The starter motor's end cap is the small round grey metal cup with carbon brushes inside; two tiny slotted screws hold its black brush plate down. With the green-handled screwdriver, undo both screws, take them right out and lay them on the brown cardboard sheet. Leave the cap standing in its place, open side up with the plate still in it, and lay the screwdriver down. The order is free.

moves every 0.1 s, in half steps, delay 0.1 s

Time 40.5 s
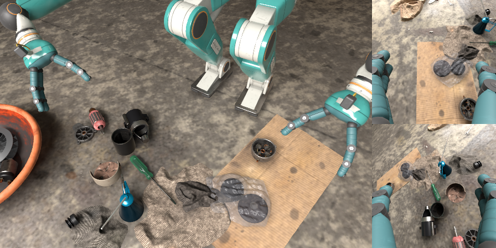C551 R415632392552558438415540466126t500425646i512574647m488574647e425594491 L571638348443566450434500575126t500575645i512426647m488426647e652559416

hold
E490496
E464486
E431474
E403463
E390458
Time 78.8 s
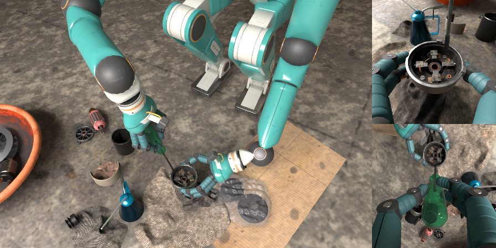C551 R479645361522597505452515414013t500484645i512511646m488516645e432591425 L495693359409540489490502599073t500547645i512457647m488457646e572618414

R506506498
R504510500
R503512501
R501510502
R501508502
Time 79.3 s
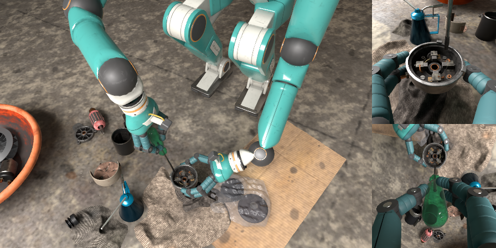C551 R480647361521598505452515413013t500484645i512511646m488516645e433592424 L496694360409540489490503599073t500547645i512457647m488457646e572618414

hold
hold
R502496503
R502488503
R501484502
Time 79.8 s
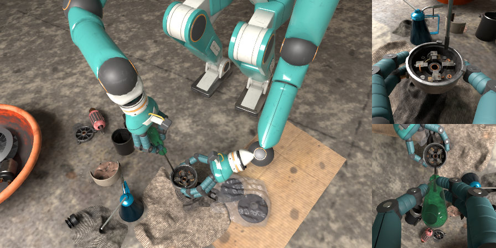C551 R480645361521598505452515413013t500484645i512511646m488516645e433591424 L495693359409540489490503599073t500547645i512457647m488457646e572618414

R500482500
R499486498
hold
R500498500
hold
R500500500
R499504498503504498500
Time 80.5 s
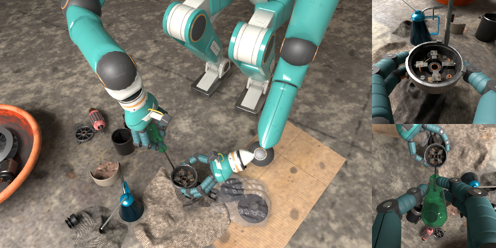C551 R480643361521598505452515413013t500484645i512511646m488516645e433591424 L495693359409540489489502599073t500547645i512457647m488457646e572618414

R499510498504508495500
R499514498502508496500
R500516500
R500516500500502500500
R498514501
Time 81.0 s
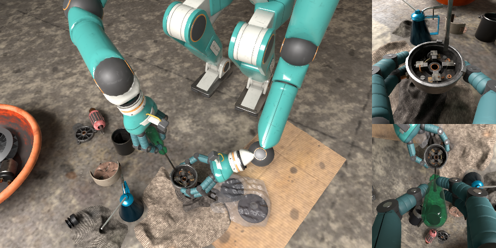C551 R480646361524597506449518416013t500484645i512511646m488516645e434592425 L495693359409540489489502599073t500547645i512457647m488457646e572618414

R500508500
hold
hold
hold
R500502500
R500506500500498500500
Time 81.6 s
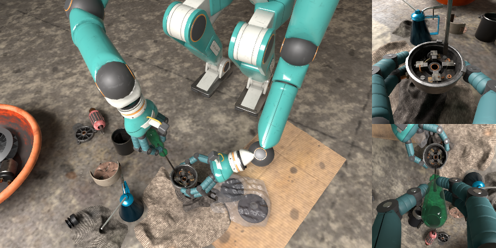C551 R480648361524597506448518416013t500484645i512511646m488516645e434592425 L495693359409540489489502599073t500547645i512457647m488457646e572618414

R500508500
R500506500
R500504500
hold
hold
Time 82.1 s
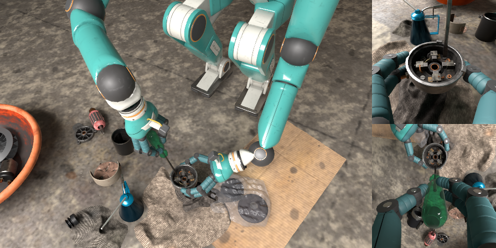C551 R480649360524597506449518416013t500484645i512511646m488516645e434593425 L496693360409540489489502599073t500547645i512457647m488457646e572618414

R514500503497496507500
R528500506495494515500
R539500509497502521500e519500485
R544500510496512524500
R546500509496504524500t500528485i500483492m500473486
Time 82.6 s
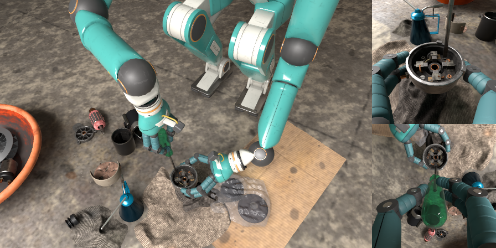C551 R488649362508600502445507417013t500484645i512511646m488516645e439593422 L495693359409540489490502599073t500547645i512457647m488457646e572618414

R540502508495492522500
R530504507496494517500
R519504504499502510500
R508502502500504504500
hold
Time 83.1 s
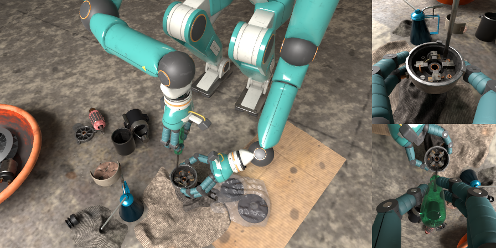C551 R494649363497600501447499415013t500484645i512511646m488516645e445593419 L495693359409540489490502599073t500547645i512457647m488457646e572618414

hold
hold
R485504498500504493500
R471504495501506487500
R471504495503500486500
R482506497502492492500
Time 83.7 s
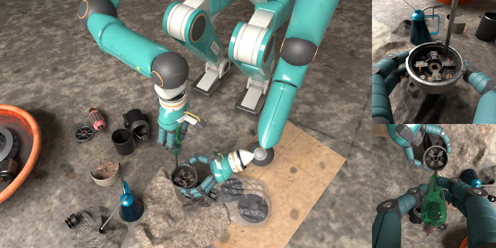C551 R490649362504600501446503416013t500484645i512511646m488516645e441593421 L495693359409540489489502599073t500547645i512457647m488457646e572618414

R490506499501496497500
R496506500502502499500
R499506503501492502500
R505504504498478504500
R504504502498472504500
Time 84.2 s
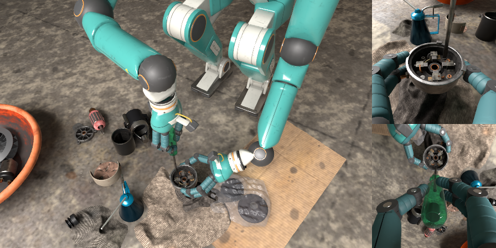C551 R489649363505600502451504413013t500484645i512511646m488516645e441593420 L495693359409540489489503599073t500547645i512457647m488457646e572618414

R500504500501474502500
R498506501501484502500
R498506501500494500500
R498504501
hold
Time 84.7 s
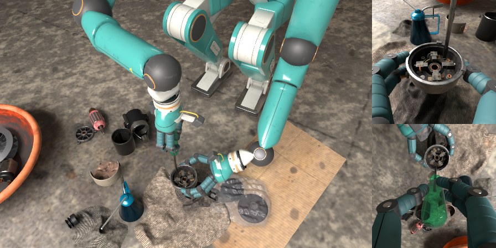C551 R490649363503600502465503406013t500484645i512511646m488516645e440592419 L495693359409540489489503599073t500547645i512457647m488457646e572618414

hold
R498498501
R496492500
R486492497502508492500
R475494494502516485500
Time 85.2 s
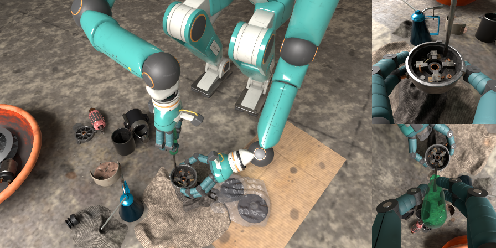C551 R489648362506600503463505407013t500484645i512511646m488516645e439591420 L495693359409540489489502599073t500547645i512457647m488457646e572618414

R470498493505518482500
R470500493505518482500e476498515
R468504494505518482500
R471506495506516484500
R483504496504510491500
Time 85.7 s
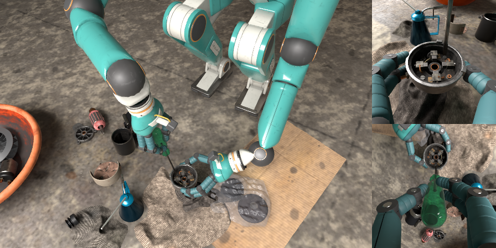C551 R480649361523597506449518416013t500484645i512511646m488516645e434592424 L495693359409540489489502599073t500547645i512457647m488457646e572618414

R494500499
hold
Rt500529484m500474487
hold
R503502501
R504504502
R504504502
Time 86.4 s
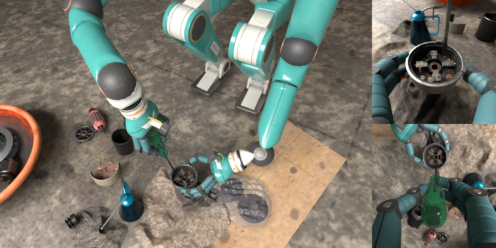C551 R480649361523597506449518416013t500484645i512511646m488516645e434592425 L495693359409540489489502599073t500547645i512457647m488457646e572618414

R503504501
hold
hold
hold
R519500504498500511500
R540498508496500524500
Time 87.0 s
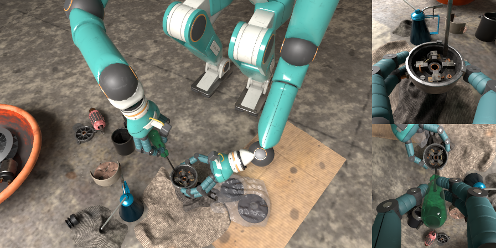C551 R481649361522597506448517416013t500484645i512511646m488517645e435592424 L496693359409540489489502599073t500547645i512457647m488457646e572618414

R553496509495500529500
R556500510494500532500
R559504510494500532500
R557506511495500529500
R541504509497494521500
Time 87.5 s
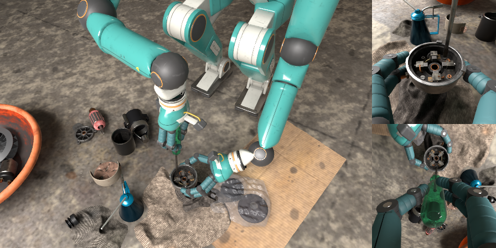C551 R495649364495600500447498415013t500484645i512511646m488517645e448593417 L495693359409540489490502599073t500547645i512457647m488457646e572618414

R522502505499492510500
R511502502499504503500
R508502502497516499500
R506502501499508498500
R503500501502492499500
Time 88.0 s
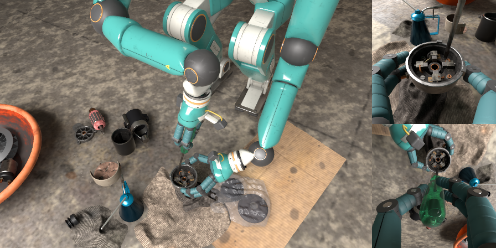C551 R500650365487599499445492417013t500484645i512511646m488516645e452594416 L495693359409540489489502599073t500547645i512457647m488457646e572618414

R503500501502490499500
hold
hold
R496496498500502500500
R489490498501504497500
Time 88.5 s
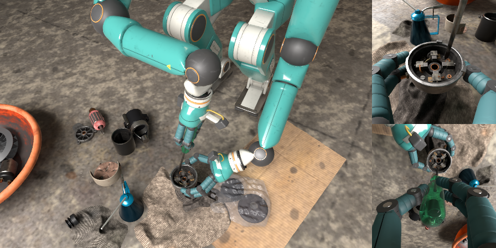C551 R500649365487599499448492415013t500484645i512511646m488516645e452593416 L495693359409540489489502599073t500547645i512457647m488457646e572618414

R470486493502502485500e463494509
R451488490505500473500e442494520
R440494488506500468500e437496528
R438498487507500467500
R438502487507500467500 Lm500527497
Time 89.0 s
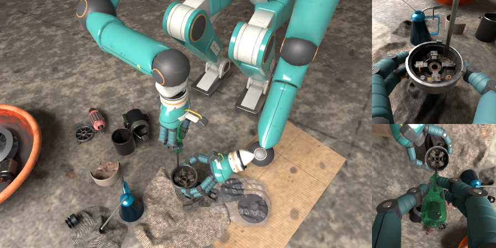C551 R490647363507600503447506415013t500484645i512511646m488516645e438592421 L495693359409540489489502599073t500547645i512457647m488457646e572618414

R443506489506500468500
R465506494503500479500m500474488
R489504498
R500502500
hold
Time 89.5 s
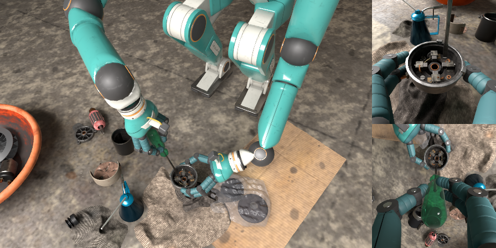C551 R480648361526596507449519416013t500484645i512511646m488517645e434592425 L495693359409540489489502599073t500547645i512457647m488457647e572618414

hold
R498502501
R498504501
R498506501
R500506500
hold
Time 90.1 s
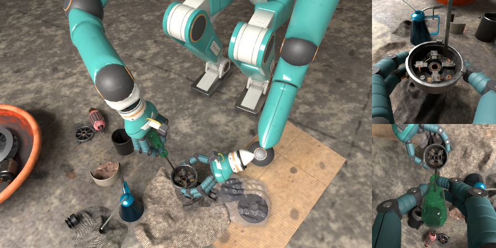C551 R480649361525597506449519416013t500484645i512511646m488517645e434592425 L495693360409540489489502599073t500547645i512457647m488457647e572618414

hold
hold
R497502499
R496502498501500502500
R494502499501496502500
R494502499498494501500
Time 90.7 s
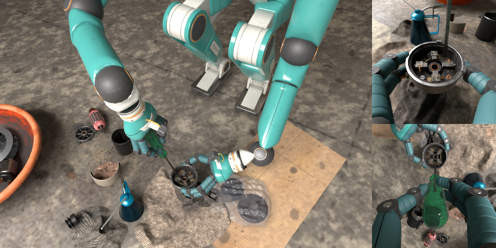C551 R479650360525597507450519415013t500484645i512511646m488517645e434592424 L495693359409540489490502599073t500547645i512457647m488457647e572618414

R494502499500502500500
R496502500503512501500
R497502499500506500500i500482491
R497502499498498501500
R498502501500496500500
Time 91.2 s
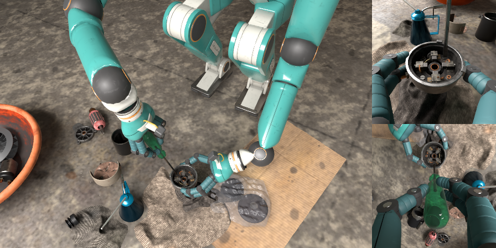C551 R478650360525597507448519416013t500485645i512511646m488517646e433592425 L495693359409540489489502599073t500547645i512457647m488457647e572618414

R500500500500498500500
hold
hold
R498502501498494501500
R497502499497492499500
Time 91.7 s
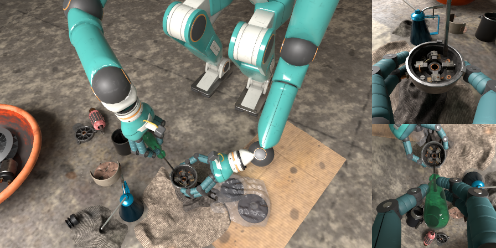C551 R478650360524597507450518415013t500485645i512511646m488517646e433592425 L495693359409540489490502599073t500547645i512457647m488457647e572618414

R497502499500504500500
R497500499503514501500
R498500501501502502500
R498500501498488501500
R497500499498494501500
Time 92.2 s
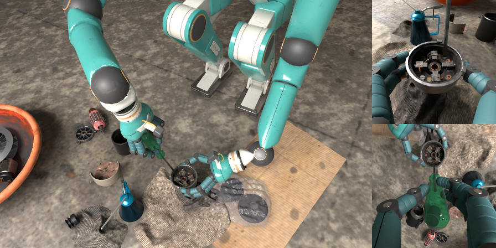C551 R477650360524597507451518415013t500485645i512511646m488517646e433592425 L495693359409540489490502599073t500547645i512457647m488457647e572618414

R497500499500508500500
R499500498
R500500500501504502500
R500500500
hold
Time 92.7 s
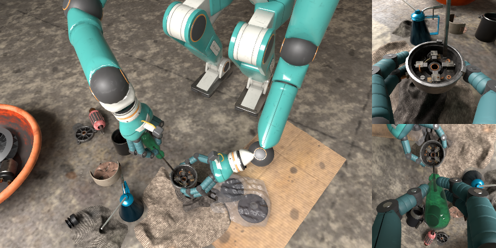C551 R477650360524597506448519417012t500485645i512511646m488517646e433592425 L495693359409540490490502599073t500547645i512457647m488457647e572618414

R502500499
R513498501497496507500
R522498505496494512500
R532498506496500517500
R538500507497504518500
R541502509497502518500
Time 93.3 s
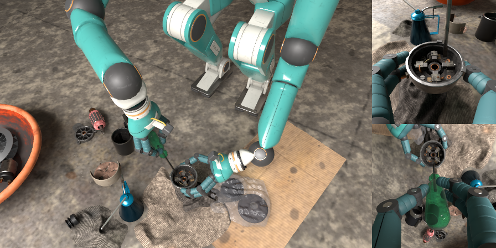C551 R483649361514599504447511416012t500485645i512511646m488517646e437593423 L496693360409540489490502599073t500547645i512457647m488457647e572618414

R541502509498496515500
R528504506498484511500e512494485
R512504504498470504500
R500504504500464500500
R497504502502464499500
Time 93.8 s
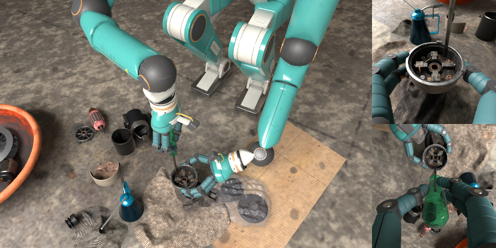C551 R489649362505600502459504409013t500485645i512512646m488517645e439591420 L495693359409540489489503599073t500547645i512457647m488457647e572618414

R498504501502476499500
hold
hold
R501504502502480499500
R502504503502464499500
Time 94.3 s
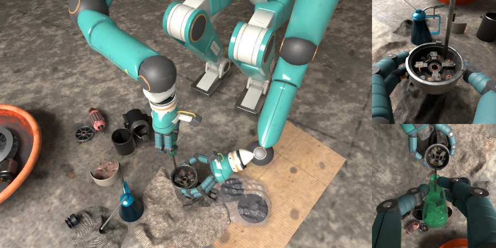C551 R489649362505600503472504404013t500485645i512512646m488517645e439590419 L495693359409540488488503599073t500547645i512456647m488457647e572618415

R501504502500458500500
R498504501499460498500t500527485i500485493
R499504503501472497500t500526486i500496499
hold
Ri500498500
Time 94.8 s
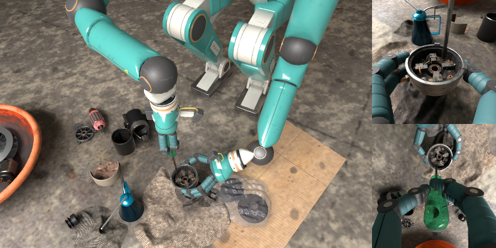C551 R489650363504600504499504400007t500487644i512502642m488520646e438588418 L495693359409540488488503599073t500547645i512456647m488458647e572618415

L500498500
R498502501502492499500
R496502500501480497500
R494504502500470496500
R495502503500474496500
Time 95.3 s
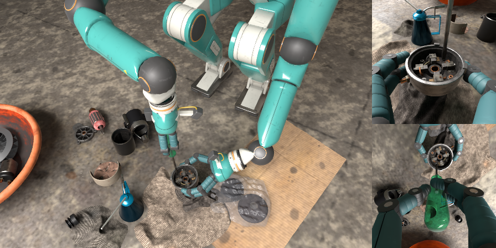C551 R488650363505600504510503401005t500489643i512502643m488520646e437588418 L496693359409540487487503599073t500547645i512456647m488458647e572618415

hold
R497502499t500516491i500486493m500485495
Ri500484492m500488496
Rt500491507i500502503m500505505
Rt500492507i500502504m500504505
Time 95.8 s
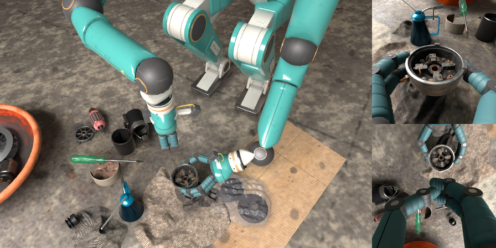C551 R487650363505600504514504401000t500498642i512503645m488506644e436588418 L495693359409540489489502599073t500547645i512456647m488458647e572618414

Rt500495505m500502503
Rt500498503m500498501
Rt500501500i500498499m500498500
Rt500513493i500489494m500489495
Rt500518490i500485492m500486493
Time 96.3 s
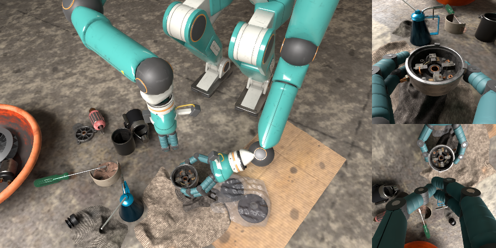C551 R487650363505600504515504401000t500496644i512503646m488505646e436588418 L495693359409540489490502599073t500547645i512456647m488458647e572618414

Rt500511494i500490495m500491496
R497500502t500507496i500493497m500495498 L504498500
R487500506t500497499i500502499m500503500 L515496498500504500500
R471500514t500485501i500514501m500513501 L532494494500508500500
R450500522t500480502i500519501m500517501 L555492489502514499500
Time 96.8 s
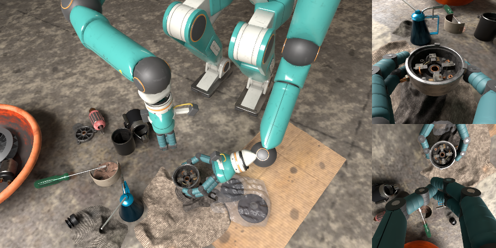C551 R483650365505600504515503401004t500489644i512509646m488510646e433588420 L500692359408540493494502600073t500547645i512456647m488458647e575618413

R431500529t500484502 L577488487502520499500
R416500536 L594486483502526499500
R407500540i500503500 L603486487502528499500
R402502540 L606488499502530499500
R401506539499498503500e441476556 L606492514500532500500
